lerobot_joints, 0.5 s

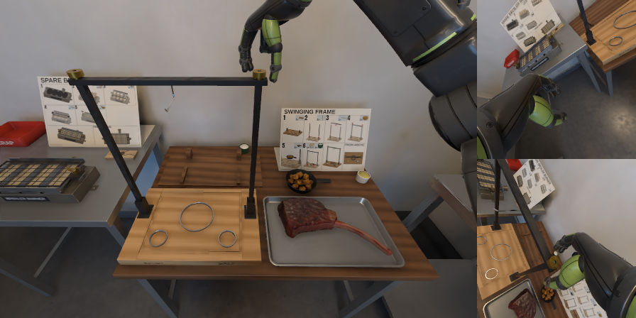R joints 109 18 -65 67 85 -90 15, 557 -44 1301, 0 0 -100, 81 59 0, 67, tips 15 5 124, 24 87 125, 6 88 125, -10 40 66, -21 39 59. L joints 90 138 -89 114 104 -57 -23, 180 579 1024, -2 -1 -100, -100 -9 2, 42, tips 15 -18 124, 24 -75 125, 7 -76 125, -10 -40 66, -22 -39 60. Torso joints 458. Base. Head 0 41. Camera 106 2 1436, 76 0 -65, 0 -100 0
{"right_j1.pos": 109.2, "right_j2.pos": 18.5, "right_j3.pos": -64.8, "right_j4.pos": 67.0, "right_j5.pos": 85.4, "right_j6.pos": -89.7, "right_j7.pos": 15.0, "right_grip.pos": 70, "right_thumb_x.pos": 15.4, "right_thumb_y.pos": 5.3, "right_thumb_z.pos": 124.3, "right_index_x.pos": 23.6, "right_index_y.pos": 87.4, "right_index_z.pos": 125.4, "right_middle_x.pos": 6.4, "right_middle_y.pos": 87.9, "right_middle_z.pos": 125.1, "right_ring_x.pos": -9.8, "right_ring_y.pos": 40.2, "right_ring_z.pos": 65.9, "right_little_x.pos": -21.0, "right_little_y.pos": 39.0, "right_little_z.pos": 59.1, "left_j1.pos": 89.9, "left_j2.pos": 137.9, "left_j3.pos": -88.9, "left_j4.pos": 113.5, "left_j5.pos": 104.3, "left_j6.pos": -57.3, "left_j7.pos": -22.9, "left_grip.pos": 44, "left_thumb_x.pos": 15.2, "left_thumb_y.pos": -18.3, "left_thumb_z.pos": 124.4, "left_index_x.pos": 23.9, "left_index_y.pos": -75.2, "left_index_z.pos": 125.4, "left_middle_x.pos": 6.6, "left_middle_y.pos": -75.6, "left_middle_z.pos": 125.2, "left_ring_x.pos": -10.1, "left_ring_y.pos": -40.5, "left_ring_z.pos": 66.0, "left_little_x.pos": -21.6, "left_little_y.pos": -38.9, "left_little_z.pos": 59.7, "t1.pos": 457.9, "forward.pos": 0.0, "left.pos": 0.0, "turn_left.pos": 0.0, "pan.pos": -0.1, "tilt.pos": 40.6}

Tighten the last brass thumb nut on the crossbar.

{"right_j1.pos": 108.8, "right_j2.pos": 18.7, "right_j3.pos": -64.9, "right_j4.pos": 67.4, "right_j5.pos": 85.1, "right_j6.pos": -89.4, "right_j7.pos": 15.5, "right_grip.pos": 28, "right_thumb_x.pos": 15.4, "right_thumb_y.pos": 25.6, "right_thumb_z.pos": 124.4, "right_index_x.pos": 23.6, "right_index_y.pos": 63.9, "right_index_z.pos": 125.4, "right_middle_x.pos": 6.4, "right_middle_y.pos": 64.7, "right_middle_z.pos": 125.2, "right_ring_x.pos": -9.8, "right_ring_y.pos": 40.3, "right_ring_z.pos": 65.8, "right_little_x.pos": -21.6, "right_little_y.pos": 39.2, "right_little_z.pos": 58.9, "left_j1.pos": 90.0, "left_j2.pos": 137.9, "left_j3.pos": -88.9, "left_j4.pos": 113.5, "left_j5.pos": 104.4, "left_j6.pos": -57.3, "left_j7.pos": -22.9, "left_grip.pos": 44, "left_thumb_x.pos": 15.0, "left_thumb_y.pos": -18.4, "left_thumb_z.pos": 124.4, "left_index_x.pos": 24.2, "left_index_y.pos": -74.9, "left_index_z.pos": 125.3, "left_middle_x.pos": 6.4, "left_middle_y.pos": -76.4, "left_middle_z.pos": 125.1, "left_ring_x.pos": -10.2, "left_ring_y.pos": -40.1, "left_ring_z.pos": 65.6, "left_little_x.pos": -21.0, "left_little_y.pos": -38.9, "left_little_z.pos": 59.1, "t1.pos": 457.9, "forward.pos": -0.1, "left.pos": 0.0, "turn_left.pos": 0.0, "pan.pos": -0.1, "tilt.pos": 40.6}
